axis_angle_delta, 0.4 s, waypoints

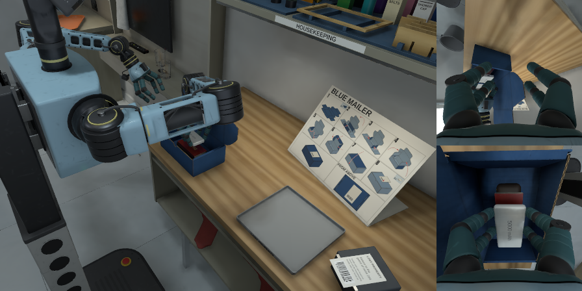R 444 -16 941, 0 0 -100, -100 -1 0, 45, tips 19 -29 131, 19 31 131, -19 31 131, -19 -30 131. L 425 244 1013, 34 -48 -81, 86 50 7, 55, tips 19 36 131, 19 -35 131, -19 -36 131, -19 36 131. Base. Camera -96 -807 1642, 51 61 -61, 79 -61 4

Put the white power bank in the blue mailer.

right position: 0.1 0.0 -3.3; rotation: 0.68 -0.71 0.16 0.2; gripper: 3.0; thumb: 0.0 1.1 -0.2; index: 0.0 -1.8 -0.4; middle: 0.0 -1.8 -0.4; ring: 0.0 1.7 -0.4
left position: 0.0 0.0 0.0; gripper: 5.5; index: 0.0 -0.1 0.1; middle: 0.0 0.0 0.0; ring: 0.0 0.0 0.0
base: 0.0 0.0 0.0
